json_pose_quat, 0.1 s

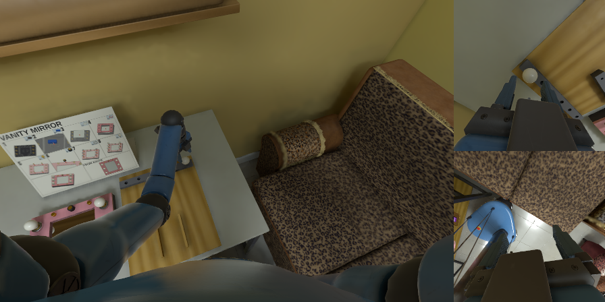R 32 -512 116, 0 0 -100, -40 -92 0, 94. L 578 216 100, -1 0 -100, -86 51 0, 53. Base. Camera 100 2 884, 54 3 -84, 5 -100 0
{"right": {"position": [0.032, -0.512, 0.116], "rotation": [0.001, -0.979, 0.204, 0.002], "gripper": 0.094}, "left": {"position": [0.578, 0.216, 0.100], "rotation": [0.003, 0.497, -0.868, 0.000], "gripper": 0.053}, "base": [0.000, 0.000, 0.000]}

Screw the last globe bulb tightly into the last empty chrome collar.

{"right": {"position": [0.032, -0.511, 0.117]}, "left": {"position": [0.580, 0.215, 0.093], "rotation": [0.002, 0.501, -0.866, -0.001]}}
